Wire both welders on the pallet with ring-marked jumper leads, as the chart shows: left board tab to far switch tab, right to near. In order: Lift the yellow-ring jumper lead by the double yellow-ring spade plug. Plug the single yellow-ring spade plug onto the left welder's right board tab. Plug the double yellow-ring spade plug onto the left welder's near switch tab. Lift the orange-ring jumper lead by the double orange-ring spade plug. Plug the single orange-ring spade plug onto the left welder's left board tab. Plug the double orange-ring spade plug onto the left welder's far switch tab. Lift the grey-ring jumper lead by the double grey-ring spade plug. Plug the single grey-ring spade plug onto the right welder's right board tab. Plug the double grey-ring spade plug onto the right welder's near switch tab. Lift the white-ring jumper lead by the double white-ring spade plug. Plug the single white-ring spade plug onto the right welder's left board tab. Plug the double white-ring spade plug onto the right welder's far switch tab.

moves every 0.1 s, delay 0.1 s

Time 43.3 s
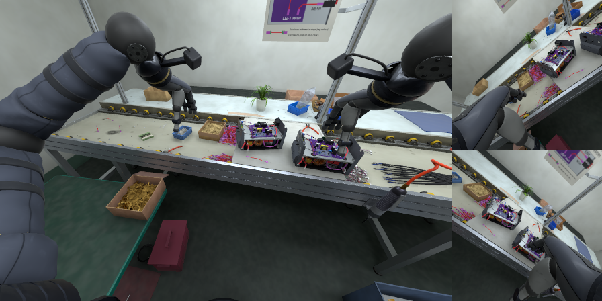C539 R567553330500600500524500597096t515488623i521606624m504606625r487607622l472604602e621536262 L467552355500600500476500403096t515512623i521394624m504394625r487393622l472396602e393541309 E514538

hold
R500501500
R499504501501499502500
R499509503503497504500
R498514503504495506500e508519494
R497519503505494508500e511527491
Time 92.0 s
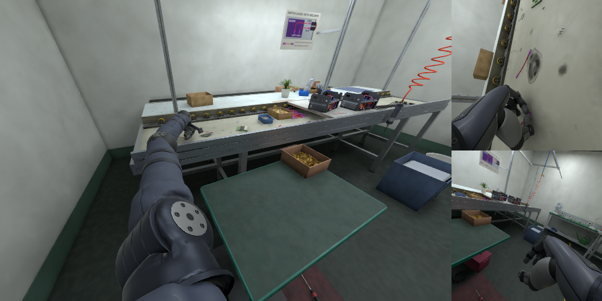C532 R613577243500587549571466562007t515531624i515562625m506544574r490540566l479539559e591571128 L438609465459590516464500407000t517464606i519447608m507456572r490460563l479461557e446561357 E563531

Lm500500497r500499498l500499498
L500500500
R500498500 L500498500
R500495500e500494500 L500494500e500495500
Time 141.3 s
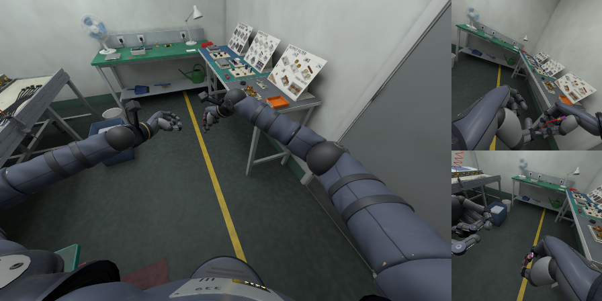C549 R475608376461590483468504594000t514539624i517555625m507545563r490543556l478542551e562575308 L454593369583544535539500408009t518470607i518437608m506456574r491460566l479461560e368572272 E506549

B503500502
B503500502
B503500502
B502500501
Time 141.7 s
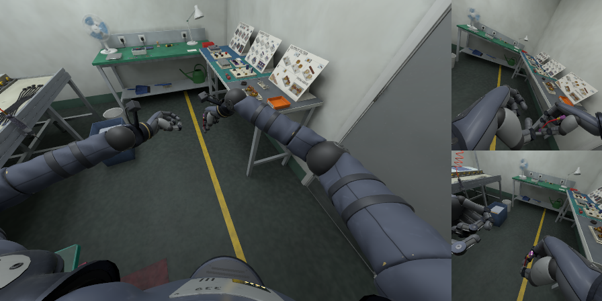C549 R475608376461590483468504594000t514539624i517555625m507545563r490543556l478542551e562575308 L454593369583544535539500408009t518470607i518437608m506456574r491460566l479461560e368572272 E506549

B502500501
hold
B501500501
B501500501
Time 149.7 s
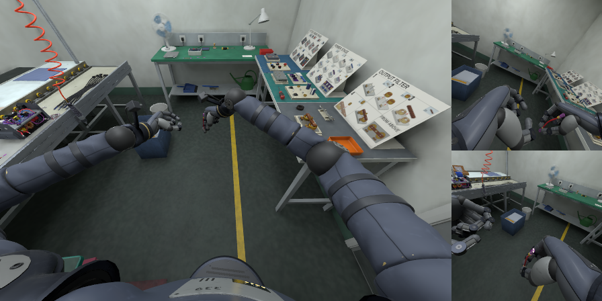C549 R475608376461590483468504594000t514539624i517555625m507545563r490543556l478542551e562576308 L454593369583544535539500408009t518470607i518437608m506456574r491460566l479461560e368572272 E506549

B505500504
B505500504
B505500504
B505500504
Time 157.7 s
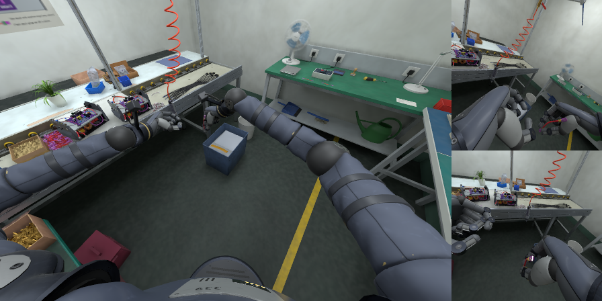C549 R475608376461590483468504594000t514539624i517555625m507545563r490543556l478542551e562576308 L454593369583544535539500408009t518470607i518437608m506456574r491460566l479461560e368572272 E506549

hold
B501501503
hold
hold
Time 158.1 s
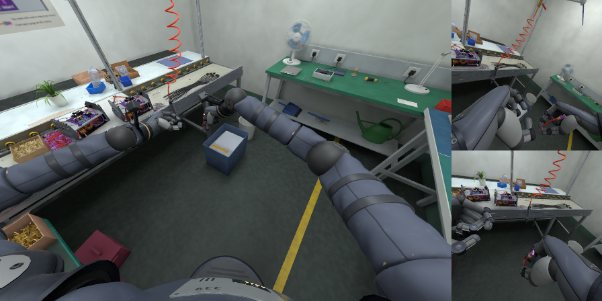C549 R475608376461590483468504594000t514539624i517555625m507545563r490543556l478542551e562576308 L454593369583544535539500408009t518470607i518437608m506456574r491460566l479461560e368572272 E506549

B501501501
B502501502
B502501502
B502501501
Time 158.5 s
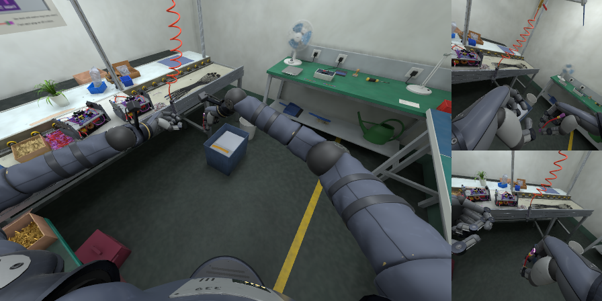C549 R475608376461590483468504594000t514539624i517555625m507545563r490543556l478542551e562576308 L454593369583544535539500408009t518470607i518437608m506456574r491460566l479461560e368572272 E506549

B503501501
B503501502
B504501502
B504501502
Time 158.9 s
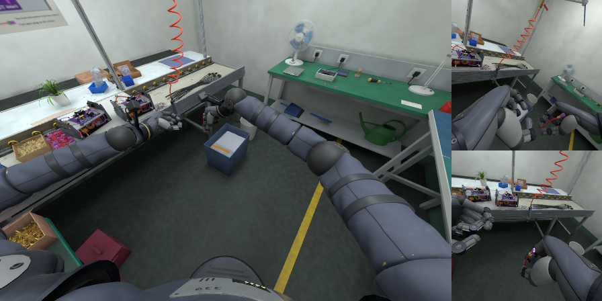C549 R475608376461590483468504594000t514539624i517555625m507545563r490543556l478542551e562576308 L454593369583544535539500408009t518470607i518437608m506456574r491460566l479461560e368572272 E506549

B504501501
B504501502
B504501503
B505501503
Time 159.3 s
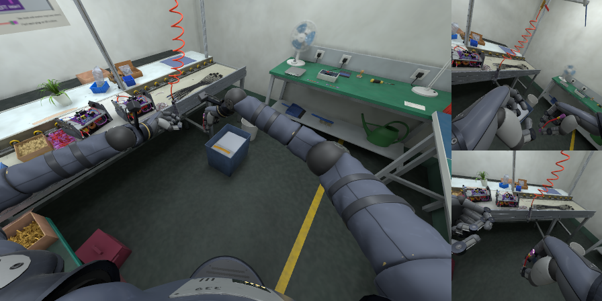C549 R475608376461590483468504594000t514539624i517555625m507545563r490543556l478542551e562576308 L454593369583544535539500408009t518470607i518437608m506456574r491460566l479461560e368572272 E506549

B505501503
B505501502
B505501503
B505501504
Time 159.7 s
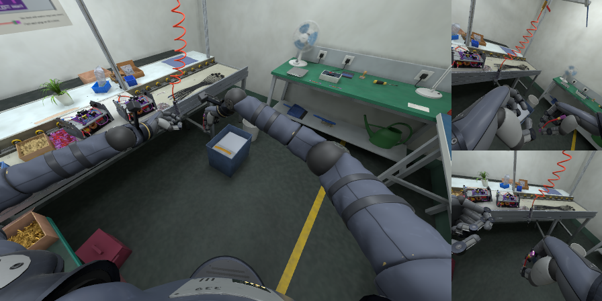C549 R475608376461590483468504594000t514539624i517555625m507545563r490543556l478542551e562576308 L454593369583544535539500408009t518470607i518437608m506456574r491460566l479461560e368572272 E506549

B506501504
B506501504
B506501503
B505501503
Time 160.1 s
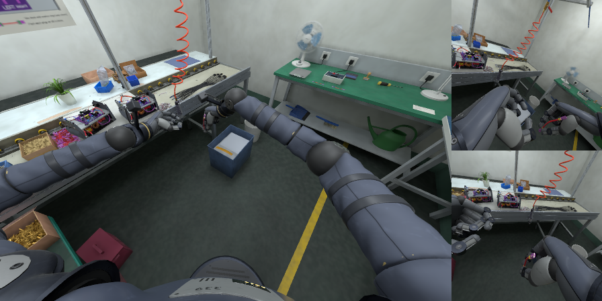C549 R475608376461590483468504594000t514539624i517555625m507545563r490543556l478542551e562576308 L454593369583544535539500408009t518470607i518437608m506456574r491460566l479461560e368572272 E506549

B505501503
B506501504
B506501505
B505501504
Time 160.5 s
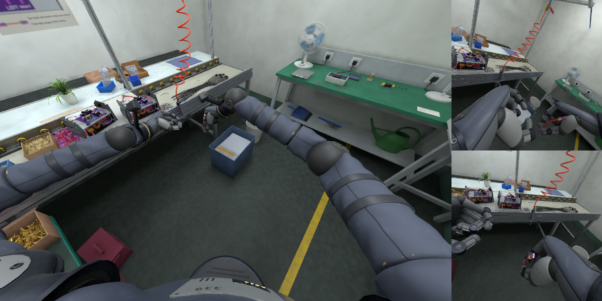C549 R475608376461590483468504594000t514539624i517555625m507545563r490543556l478542551e562576308 L454593369583544535539500408009t518470607i518437608m506456574r491460566l479461560e368572272 E506549

B505501503
B506501504
B505501504
B505501503
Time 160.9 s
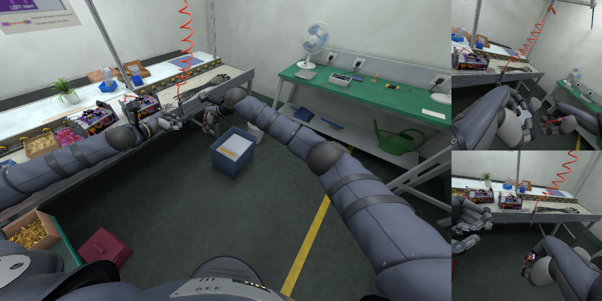C549 R475608376461590483468504594000t514539624i517555625m507545563r490543556l478542551e562576308 L454593369583544535539500408009t518470607i518437608m506456574r491460566l479461560e368572272 E506549

B505501503
B505501503
B504501503
B504501504
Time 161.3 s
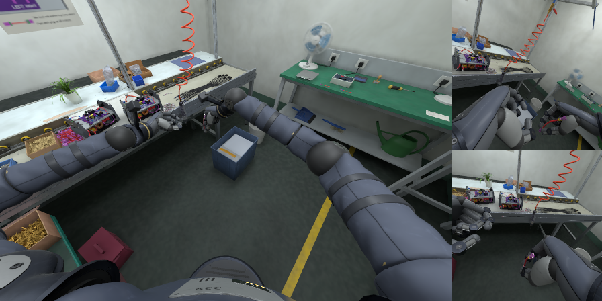C549 R475608376461590483468504594000t514539624i517555625m507545563r490543556l478542551e562576308 L454593369583544535539500408009t518470607i518437608m506456574r491460566l479461560e368572272 E506549

B504501504
B504501503
B503501502
B503501502
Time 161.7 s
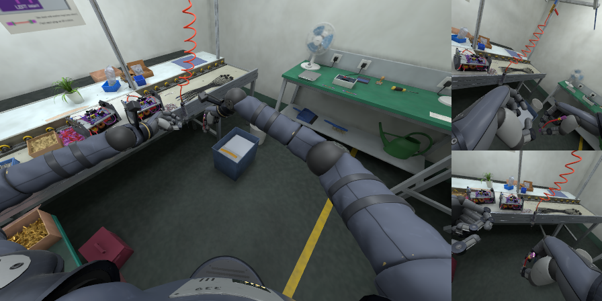C549 R475608376461590483468504594000t514539624i517555625m507545563r490543556l478542551e562576308 L454593369583544535539500408009t518470607i518437608m506456574r491460566l479461560e368572272 E506549

B503501503
hold
B502501502
hold
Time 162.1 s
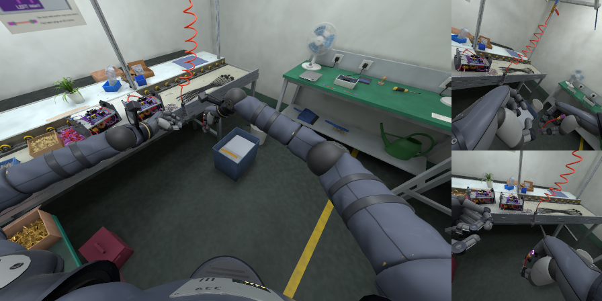C549 R475608376461590483468504594000t514539624i517555625m507545563r490543556l478542551e562575308 L454593369583544535539500408009t518470607i518437608m506456574r491460566l479461560e368572272 E506549

hold
B501501500
hold
hold
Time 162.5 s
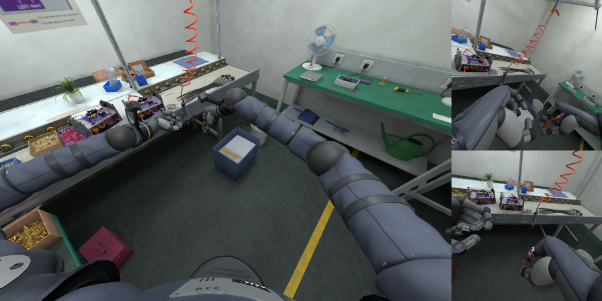C549 R475608376461590483468504594000t514539624i517555625m507545563r490543556l478542551e562576308 L454593369583544535539500408009t518470607i518437608m506456574r491460566l479461560e368572272 E506549

B500501501
B501501502
B502501502
hold
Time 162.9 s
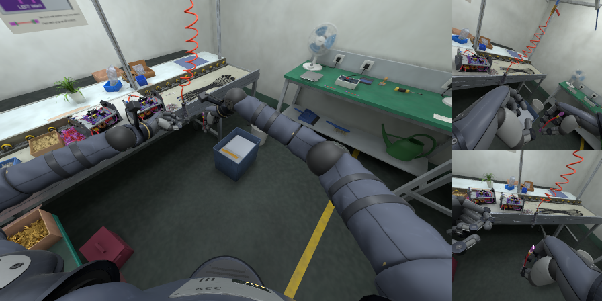C549 R475608376461590483468504594000t514539624i517555625m507545563r490543556l478542551e562576308 L454593369583544535539500408009t518470607i518437608m506456574r491460566l479461560e368572272 E506549

B502501501
B503501502
B503501502
B503500501
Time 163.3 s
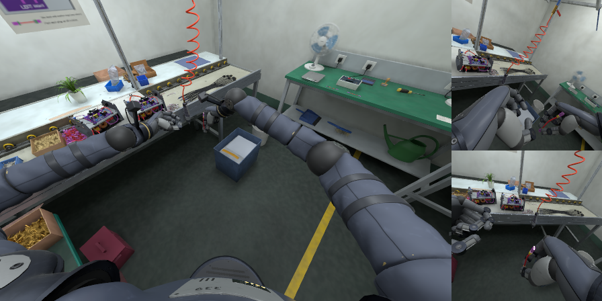C549 R475608376461590483468504594000t514539624i517555625m507545563r490543556l478542551e562576308 L454593369583544535539500408009t518470607i518437608m506456574r491460566l479461560e368572272 E506549

B504500502
B504500502
B504500502
B505500502
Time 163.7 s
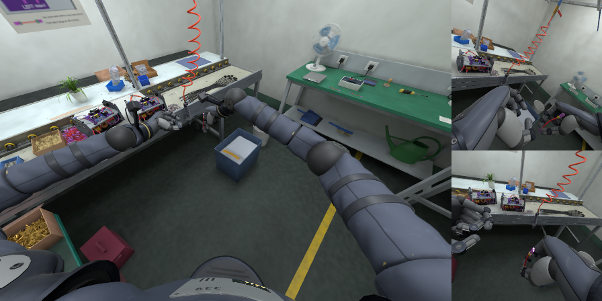C549 R475608376461590483468504594000t514539624i517555625m507545563r490543556l478542551e562575308 L454593369583544535539500408009t518470607i518437608m506456574r491460566l479461560e368572272 E506549

B505500503
B504500503
B504500503
B505500504
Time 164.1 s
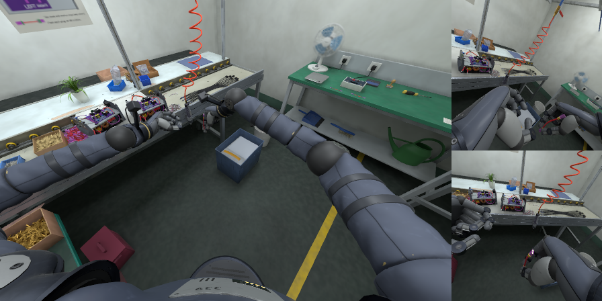C549 R475608376461590483468504594000t514539624i517555625m507545563r490543556l478542551e562576308 L454593369583544535539500408009t518470607i518437608m506456574r491460566l479461560e368572272 E506549

B506500504
B505500504
B505500503
B505500504
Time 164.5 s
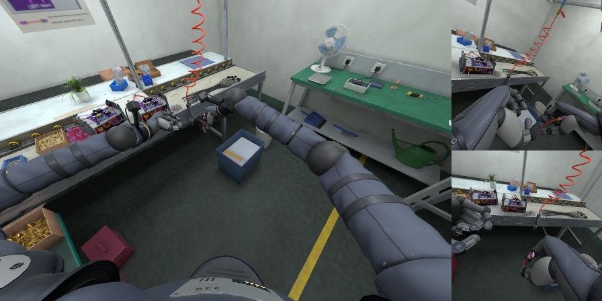C549 R475608376461590483468504594000t514539624i517555625m507545563r490543556l478542551e562575308 L454593369583544535539500408009t518470607i518437608m506456574r491460566l479461560e368572272 E506549

B506500504
B506500504
B505500504
B505500504
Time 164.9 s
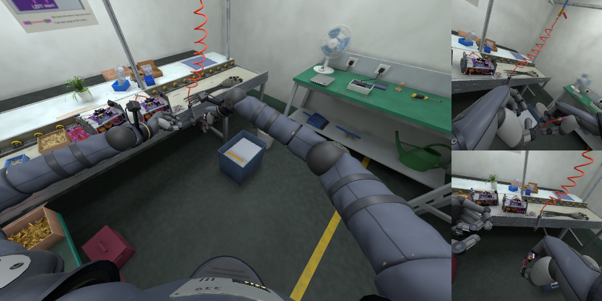C549 R475608376461590483468504594000t514539624i517555625m507545563r490543556l478542551e562576308 L454593369583544535539500408009t518470607i518437608m506456574r491460566l479461560e368572272 E506549

B505500504
B505500504
B505500504
B505501504
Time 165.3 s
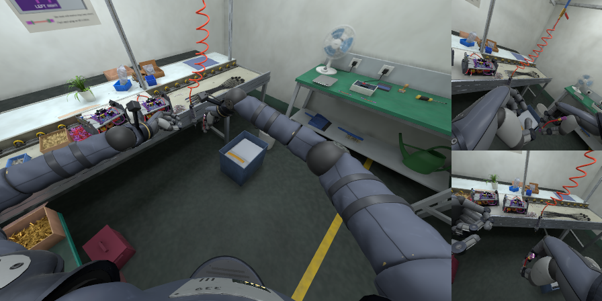C549 R475608376461590483468504594000t514539624i517555625m507545563r490543556l478542551e562576308 L454593369583544535539500408009t518470607i518437608m506456574r491460566l479461560e368572272 E506549

B504500504
B504500503
B504500503
B504500503
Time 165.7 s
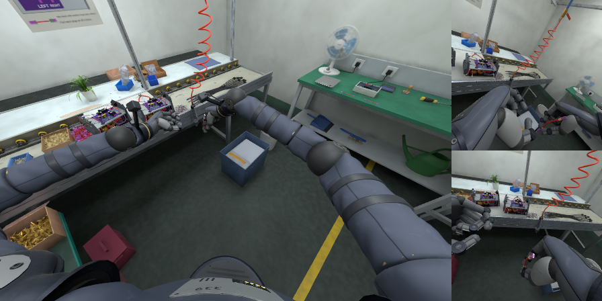C549 R475608376461590483468504594000t514539624i517555625m507545563r490543556l478542551e562576308 L454593369583544535539500408009t518470607i518437608m506456574r491460566l479461560e368572272 E506549

B504500503
B503500503
B503500503
B502501503
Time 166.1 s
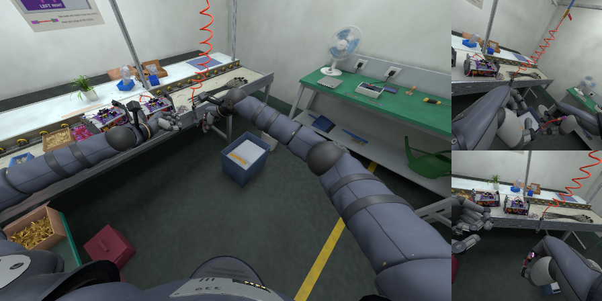C549 R475608376461590483468504594000t514539624i517555625m507545563r490543556l478542551e562575308 L454593369583544535539500408009t518470607i518437608m506456574r491460566l479461560e368572272 E506549

B502500502
B502500501
B502500501
hold
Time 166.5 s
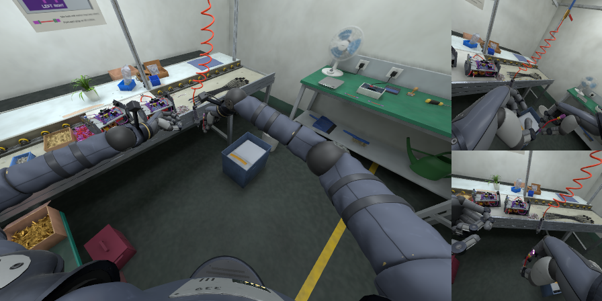C549 R475608376461590483468504594000t514539624i517555625m507545563r490543556l478542551e562576308 L454593369583544535539500408009t518470607i518437608m506456574r491460566l479461560e368572272 E506549

B500500501
hold
B500500501
B501500501
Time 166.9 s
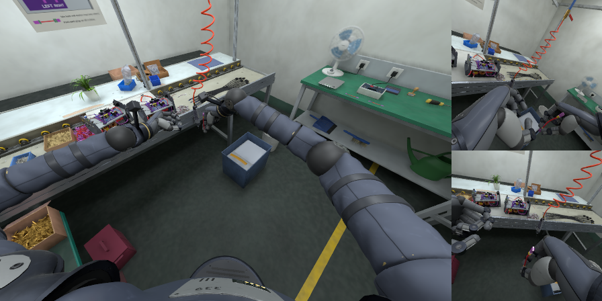C549 R475608376461590483468504594000t514539624i517555625m507545563r490543556l478542551e562576308 L454593369583544535539500408009t518470607i518437608m506456574r491460566l479461560e368572272 E506549

hold
B501500501
B502500501
B502500502
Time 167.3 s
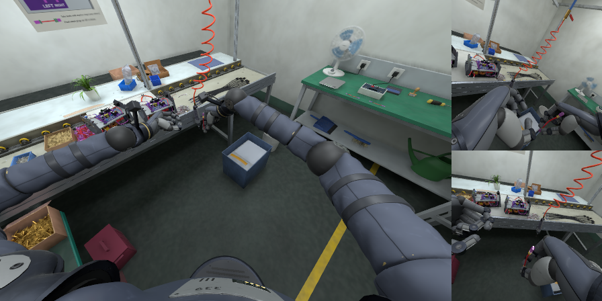C549 R475608376461590483468504594000t514539624i517555625m507545563r490543556l478542551e562576308 L454593369583544535539500408009t518470607i518437608m506456574r491460566l479461560e368572272 E506549

B502500502
B503500502
B503500502
B503500502
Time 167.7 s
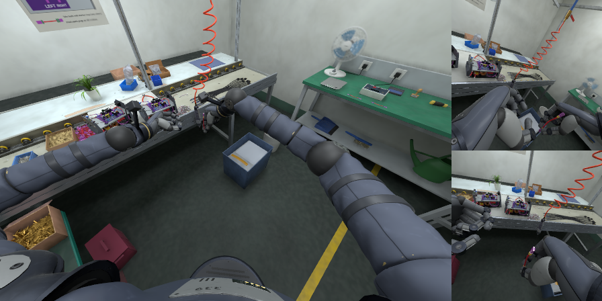C549 R475608376461590483468504594000t514539624i517555625m507545563r490543556l478542551e562576308 L454593369583544535539500408009t518470607i518437608m506456574r491460566l479461560e368572272 E506549

B504500502
B504500503
B504500503
B505501503
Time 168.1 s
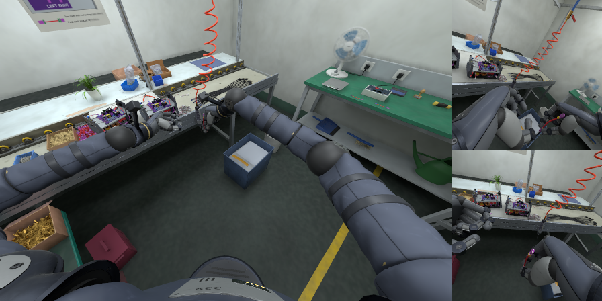C549 R475608376461590483468504594000t514539624i517555625m507545563r490543556l478542551e562576308 L454593369583544535539500408009t518470607i518437608m506456574r491460566l479461560e368572272 E506549

B505501503
B505500503
B505500503
B505501504
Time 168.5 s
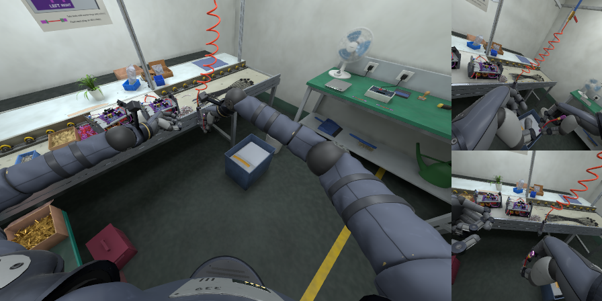C549 R475608376461590483468504594000t514539624i517555625m507545563r490543556l478542551e562576308 L454593369583544535539500408009t518470607i518437608m506456574r491460566l479461560e368572272 E506549

B505501504
B505501504
B505501504
B505501504
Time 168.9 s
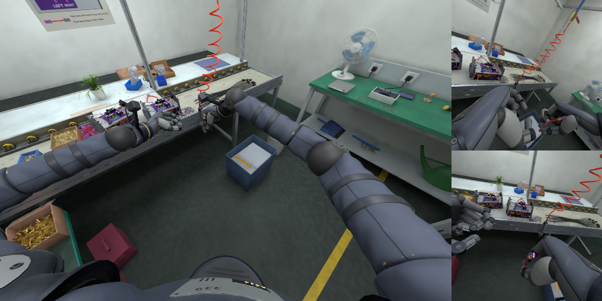C549 R475608376461590483468504594000t514539624i517555625m507545563r490543556l478542551e562576308 L454593369583544535539500408009t518470607i518437608m506456574r491460566l479461560e368572272 E506549

B506501504
B506501504
B505500503
B505500503
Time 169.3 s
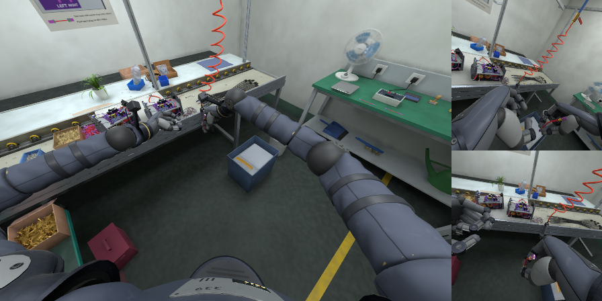C549 R475608376461590483468504594000t514539624i517555625m507545563r490543556l478542551e562575308 L454593369583544535539500408009t518470607i518437608m506456574r491460566l479461560e368572272 E506549

B505500504
B505500504
B505500504
B504500504
